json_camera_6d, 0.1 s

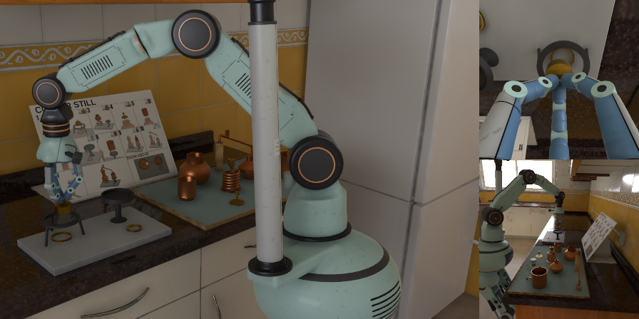R -421 84 1305, -2 95 31, -97 5 -24, 2, tips 0 -9 147, 10 6 147, -6 4 146. Base. Camera 630, 3 -95 -31
{"arm": {"position": [-0.421, 0.084, 1.305], "rotation": [0.243, 0.309, -0.919, -0.970, 0.054, -0.238], "gripper": 0.002, "thumb": [0.000, -0.009, 0.147], "index": [0.010, 0.006, 0.147], "middle": [-0.006, 0.004, 0.146]}, "base": [0.000, 0.000, 0.000]}

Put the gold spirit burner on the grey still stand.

{"arm": {"position": [-0.430, 0.097, 1.308], "rotation": [0.244, 0.311, -0.919, -0.969, 0.047, -0.242], "gripper": 0.000, "thumb": [0.000, -0.003, 0.143], "index": [0.001, -0.001, 0.142], "middle": [-0.001, 0.001, 0.143]}, "base": [0.000, 0.000, 0.000]}
